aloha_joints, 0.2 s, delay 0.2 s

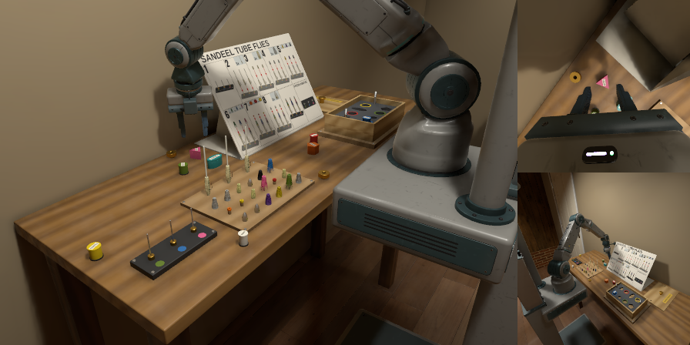R joints -30 44 -20 92 5 40 58, 629 119 81, 14 -15 -98, -72 -69 0, 46. Torso joints 561. Base. Camera -131 835 480, 54 -71 -46, -80 -60 -3
[-0.517, 0.764, -0.351, 1.611, 0.090, 0.705, 1.013, 0.42, 0.561, 0.000, 0.000, 0.000]

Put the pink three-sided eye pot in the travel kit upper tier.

[-0.503, 0.817, -0.337, 1.608, 0.098, 0.633, 0.982, 0.42, 0.561, 0.000, 0.000, 0.000]
